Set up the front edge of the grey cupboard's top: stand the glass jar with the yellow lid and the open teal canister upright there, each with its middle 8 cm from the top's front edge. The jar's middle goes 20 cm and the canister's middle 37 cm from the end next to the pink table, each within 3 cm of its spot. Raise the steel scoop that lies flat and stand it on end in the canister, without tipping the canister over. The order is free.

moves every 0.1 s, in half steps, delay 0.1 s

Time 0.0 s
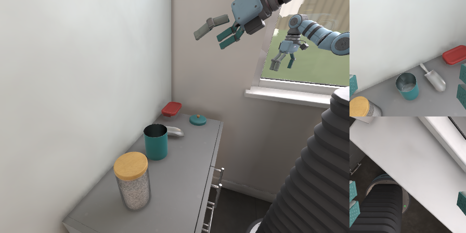C531 R656556474500600500591500541120e679517422 L528512375434557548567517572120e551463291

hold
L496500500
L478498504506494497500
L449498507512486495500
L412504505519476490500
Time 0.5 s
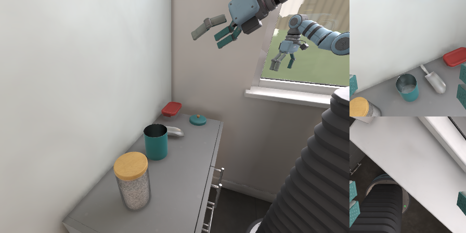C531 R656556474500600500591500541120e679517422 L525512375433557548565514574120e550465291

L377520493523466488500
L350550470522456482500
L341588440516448478500
L348634414509442473500e484640502
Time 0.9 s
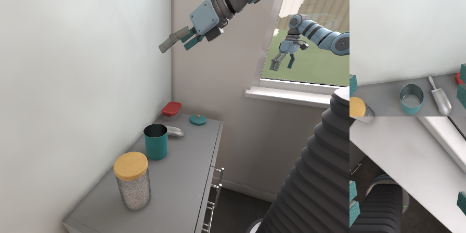C531 R656556475500600500591500541120e679517422 L499519372429559539545495589120e544482290

L374674389501440470500e495648507
L416698376492444467500
L458712374486450465500
L494690386484458467500
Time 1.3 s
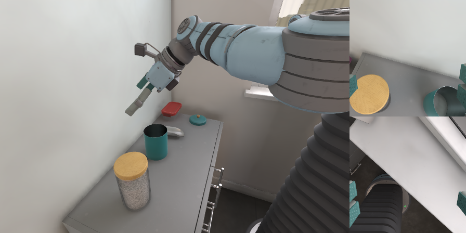C531 R655556474500600500591500541120e679517422 L475556350436576512506490599120e543510291

L516652408483468474500
L522604437486480483500
L517548470493490493500
hold
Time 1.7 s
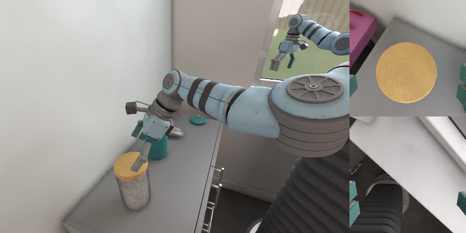C531 R655556474500600500591500541120e679517422 L477584334448585493486499599120e547527293

hold
L500500500
hold
L498510502
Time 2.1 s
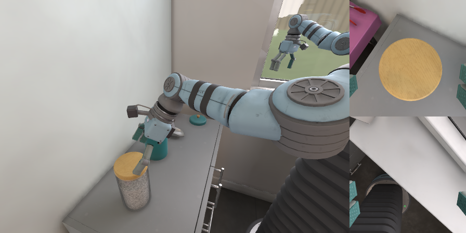C531 R656556474500600500591500541120e679517422 L478584333449586493485500599120e547528293

L496522504500502498500
L490538505
L482554502
L478564498
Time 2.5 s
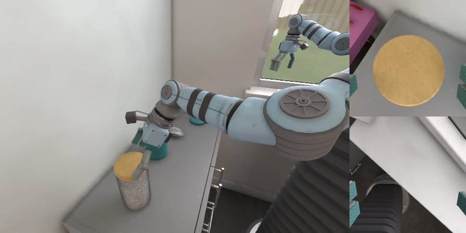C531 R656556474500600500591500541120e679517422 L476590334450586493486500599120e548532297

L477568496
L479562496
L484550498
L490530499
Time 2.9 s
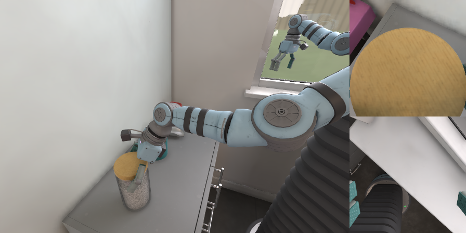C531 R655556474500600500591500541120e679517422 L471604333450587493486500599120e551539307

L496512498
hold
hold
hold
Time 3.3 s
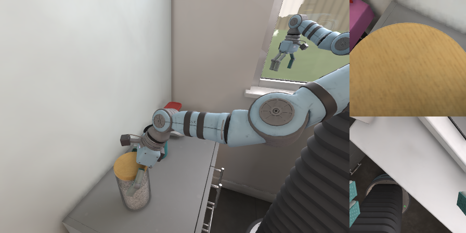C531 R656556475500600500591500541120e679517422 L470606333450586493486500599120e551540311

L500500500
L500500500498500500467
hold
L500500500500500500500
hold
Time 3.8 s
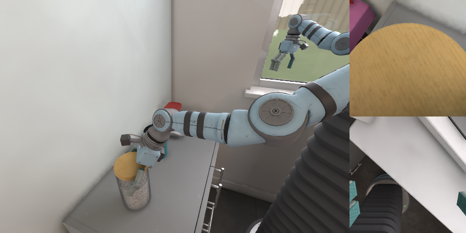C531 R655556474500600500591500541120e679517422 L470606333449586492486501599111e551540312

hold
hold
hold
hold
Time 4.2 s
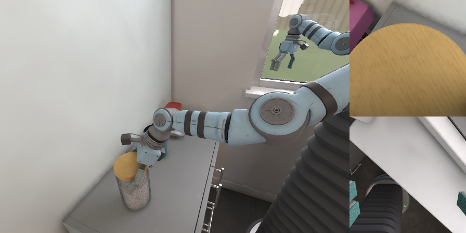C531 R656556475500600500591500541120e679517422 L471606333449586492486501599098e551540312

L500500498
L500490498
L502476498
L504460498
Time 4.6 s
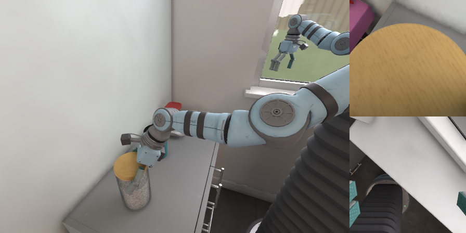C531 R655556475500600500591500541120e679517422 L471606333450586492486501599098e551540310

L508452499502500504500
L508456501
L506472501500500502500
hold
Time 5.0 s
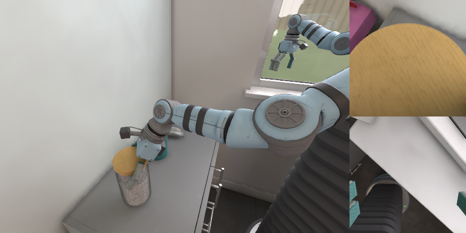C531 R655556474500600500591500541120e679517422 L471599333449586493486500599098e550538304

hold
hold
hold
L504486500
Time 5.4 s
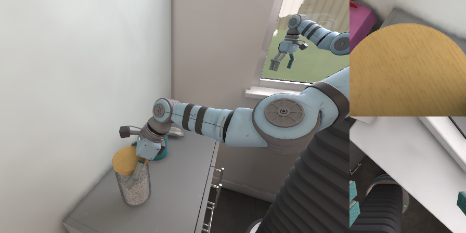C531 R655556475500600500591500541120e679517422 L471599333450586493486500599098e550538305

L506484499
hold
hold
hold
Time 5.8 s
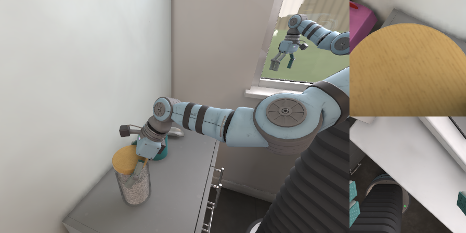C531 R655556474500600500591500541120e679517422 L471598333449586493486500599098e550538304

L526492499500494502500
L550490499500488502500
L572490496500484500500
L582490495500482498500
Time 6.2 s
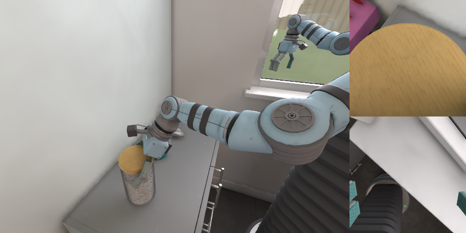C531 R655556475500600500591500541120e679517422 L477598333449585490480500598098e551538300

L590492494500480500500
L592496496500478500500
L586502497500480498500
L572508496500484498500
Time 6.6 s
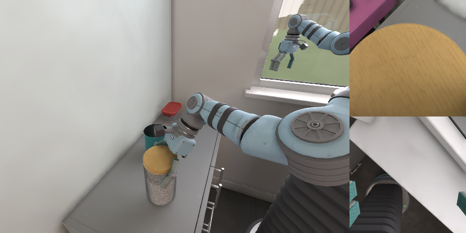C531 R655556474500600500591500541120e679517422 L495598332450585483466499594098e554537291

L552520498500488498500
L530530499498492498500
L516530500
L510522501
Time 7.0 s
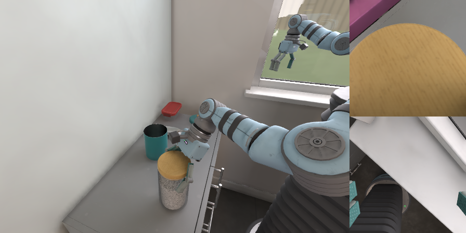C531 R655556474500600500591500541120e679517422 L504604331453585478459501591098e558543291

L506508501
hold
hold
hold
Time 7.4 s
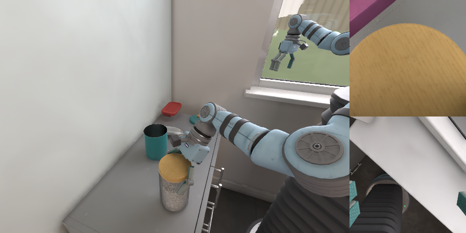C531 R655556474500600500591500541120e679517422 L504606332452585479459500591098e560546292

L502494500
hold
hold
hold
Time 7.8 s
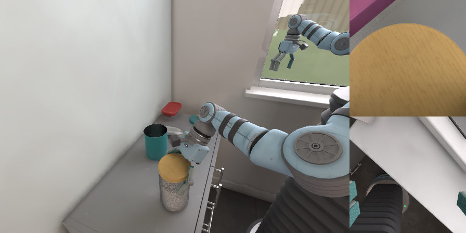C531 R655556475500600500591500541120e679517422 L504606332453586479459501591098e559545292

L504492500
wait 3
L504492502500500500522
L504498502
hold
